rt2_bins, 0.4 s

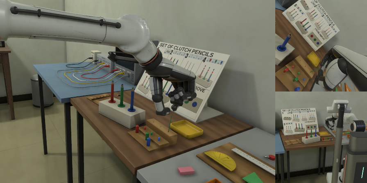R 588 114 106, 19 -13 -97, 90 41 12, 4, tips 24 48 155, 26 85 157, 9 62 105, -14 57 94, -30 55 85. Camera 249 -454 388, 34 89 -32, 94 -34 6

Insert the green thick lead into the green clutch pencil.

0 128 128 123 128 128 128 248 128 128 128 128 128 128 128 128 128 128 128 128 128 128 128
